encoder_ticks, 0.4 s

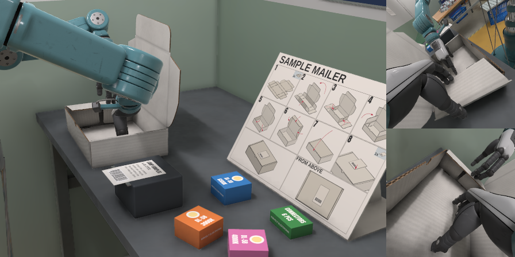R joints 70 20 -94 82 66 -37 -2, 481 14 12, 1 -1 -100, 37 93 0, 74, tips 15 -13 122, 15 107 123, 6 43 75. L joints 51 17 -21 67 63 -102 -74, 524 179 96, -6 4 -100, 10 99 3, 71, tips 12 5 125, 21 -82 125, 4 -81 125. Torso joints 290. Base. Camera -133 -1095 533, 57 74 -36, 79 -61 0
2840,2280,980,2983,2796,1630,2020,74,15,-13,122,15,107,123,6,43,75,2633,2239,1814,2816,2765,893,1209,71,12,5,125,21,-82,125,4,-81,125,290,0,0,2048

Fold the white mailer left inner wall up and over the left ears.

2824,2282,978,2968,2799,1658,2000,59,13,-7,123,16,113,120,6,43,75,2616,2241,1886,2725,2860,914,1098,71,12,5,124,21,-82,125,4,-82,125,289,0,0,2048
